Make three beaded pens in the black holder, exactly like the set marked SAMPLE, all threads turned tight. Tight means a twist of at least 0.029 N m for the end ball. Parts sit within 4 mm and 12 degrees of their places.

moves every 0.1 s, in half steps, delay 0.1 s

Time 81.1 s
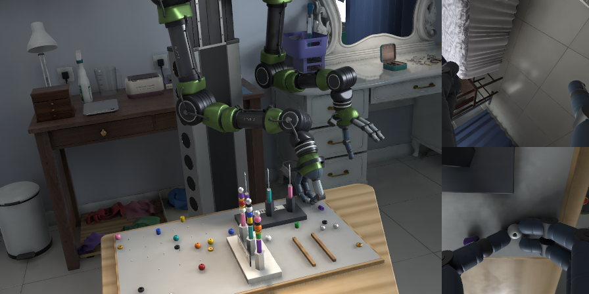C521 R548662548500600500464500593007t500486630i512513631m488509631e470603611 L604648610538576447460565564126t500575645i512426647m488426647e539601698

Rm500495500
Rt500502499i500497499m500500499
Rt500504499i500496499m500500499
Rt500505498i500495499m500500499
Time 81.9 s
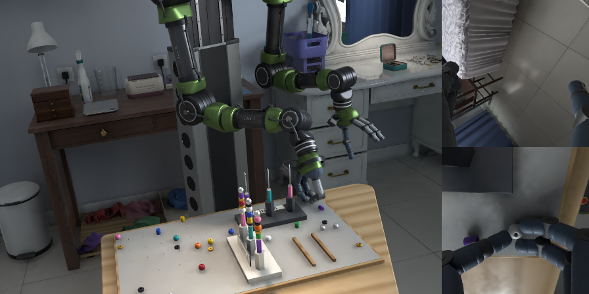C521 R548659548500600500464500593004t500488629i512513631m488506630e470603611 L604648610538576447460565564126t500575645i512426647m488426647e539601698

R490398487500510500500
R484378481500512500500
R480366477500514500500
R476362475500514500500
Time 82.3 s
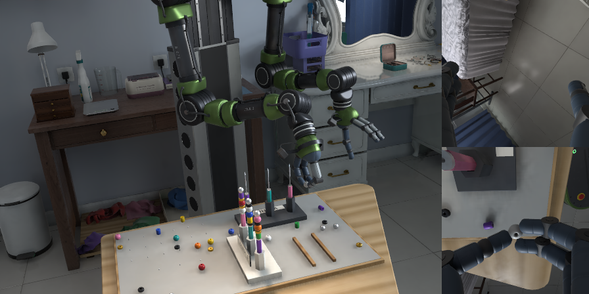C521 R547643545500600500470500595004t500488629i512513631m488506630e471602610 L604648610538576447460565564126t500575645i512426647m488426647e539601698

R469368467501516502500
R459384454501516502500
R453406444501516502500
R450440443501514502500
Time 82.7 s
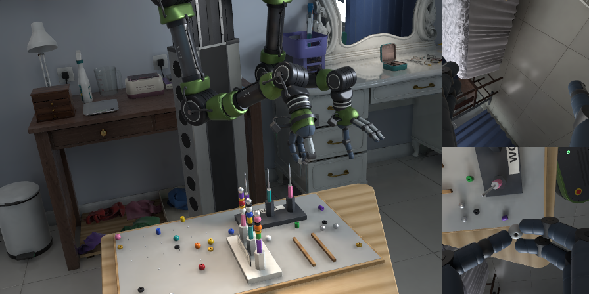C521 R541624539500600500478500598004t500488629i512513631m488506630e475601606 L604648610538576447460565564126t500575645i512426647m488426647e539601698

R458468453
R471488471
R486494485498502501500
hold
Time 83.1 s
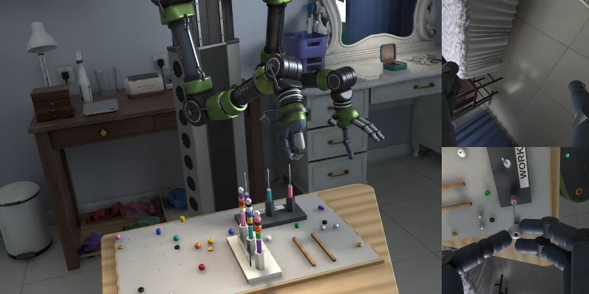C521 R536620533500600501482499598004t500488629i512513631m488506630e476601603 L604648610538576447460565564126t500575645i512426647m488426647e539601698

hold
hold
R492510502
R488520503
R488528503t500503499i500494496
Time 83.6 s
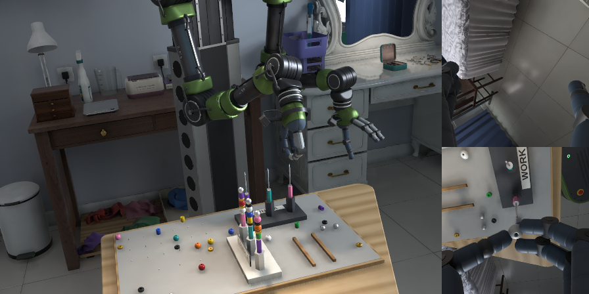C521 R536621533499600500482500598004t500488629i512513631m488506630e475601604 L604648610538576447460565564126t500575645i512426647m488426647e539601698

R492530502
R494538501
R496546500
R496562500i500496499
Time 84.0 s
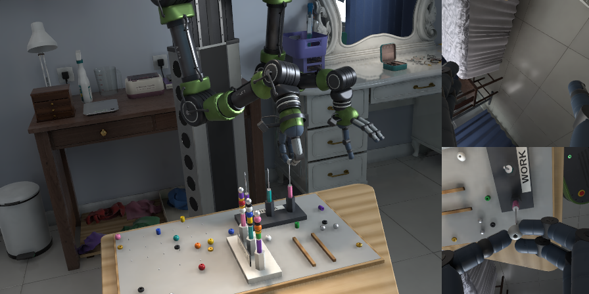C521 R535626533499600500482500598005t500487629i512512630m488506630e473602605 L604648610538576447460565564126t500575645i512426647m488426647e539601698

R497564499
R497562499
R496554500
R498536501
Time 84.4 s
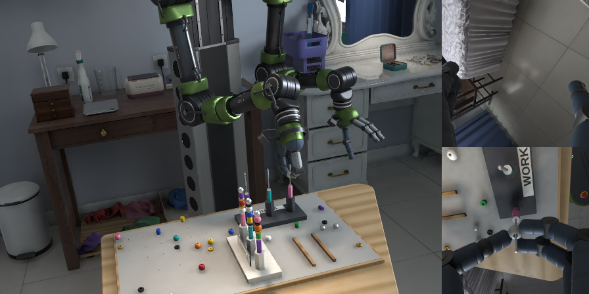C521 R534635532499600500482500598005t500487629i512513630m488506630e471602607 L604648610538576447460565564126t500575645i512426647m488426647e539601698

hold
hold
hold
hold
